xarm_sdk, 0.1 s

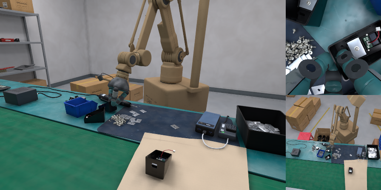R 494 243 53, 37 20 -91, -40 -85 -35, 4, tips 0 -11 119, 14 8 122, -9 5 119. Camera 656 980 342, -37 -87 -32, -92 38 2
arm.set_servo_cartesian([493.7, 242.8, 53.4, -158.9, -13.7, -30.6])
arm.set_gripper_position(25)
arm.move_thumb(0.0, -10.8, 119.5)
arm.move_index(14.3, 8.2, 122.5)
arm.move_middle(-8.6, 4.9, 119.3)

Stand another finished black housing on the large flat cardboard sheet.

arm.set_servo_cartesian([493.8, 243.0, 73.0, -158.9, -13.7, -30.6])
arm.set_gripper_position(0)
arm.move_thumb(0.0, -1.8, 113.5)
arm.move_index(2.3, 1.2, 114.5)
arm.move_middle(3.4, -2.1, 109.3)
